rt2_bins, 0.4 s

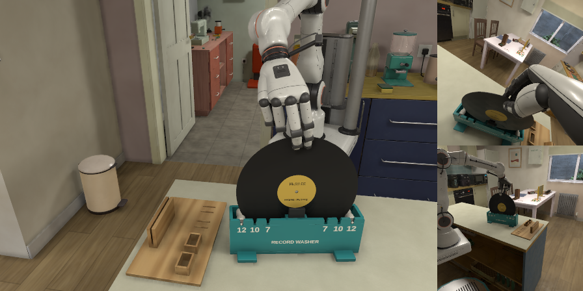R 635 156 1157, -2 21 -98, 89 45 8, 1, tips 21 54 176, 34 76 179, 8 77 178, -14 61 80, -31 59 72. Base. Camera 1361 368 1491, -78 -47 -43, -51 86 -2

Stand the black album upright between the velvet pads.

0 128 128 144 128 128 128 196 128 115 128 128 142 128 128 141 128 128 126 132 128 127 133 128 128 128
